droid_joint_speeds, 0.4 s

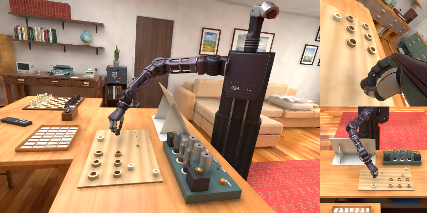R joints 63 83 -100 73 125 -18 -36, 433 -539 866, 1 0 -100, 100 1 1, 17, tips 12 24 104, 19 55 105, 5 53 105, -8 35 48, -18 34 43. Torso joints 723. Base. Camera 1074 27 1259, -85 -44 -28, -48 88 8

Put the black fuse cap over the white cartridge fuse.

[-0.07, 0.20, 0.21, 0.38, 0.20, -0.26, -0.70, 0.97, 0.000, 0.000, 0.000, 0.000, 0.000, 0.000, 0.000, 0.000, 0.000, 0.000, 0.000, 0.000, 0.000, 0.000, 0.000, 0.000, 0.000, 0.000, 0.000]
